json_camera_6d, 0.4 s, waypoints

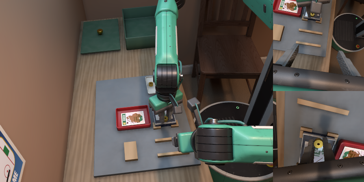R 107 100 960, 6 70 71, -88 37 -30, 19. L 158 137 740, -1 14 99, 99 -10 3, 90. Camera 1603, -6 -71 -70
{"right": {"position": [0.107, 0.100, 0.960], "rotation": [0.472, 0.605, -0.641, -0.879, 0.372, -0.297], "gripper": 0.019}, "left": {"position": [0.158, 0.137, 0.740], "rotation": [-0.106, -0.985, 0.134, 0.994, -0.103, 0.028], "gripper": 0.090}}

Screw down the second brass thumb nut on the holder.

{"right": {"position": [0.107, 0.099, 0.961], "rotation": [-0.393, 0.668, -0.632, -0.918, -0.240, 0.317], "gripper": 0.000}, "left": {"position": [0.158, 0.136, 0.740], "rotation": [-0.106, -0.985, 0.137, 0.994, -0.103, 0.029], "gripper": 0.090}}
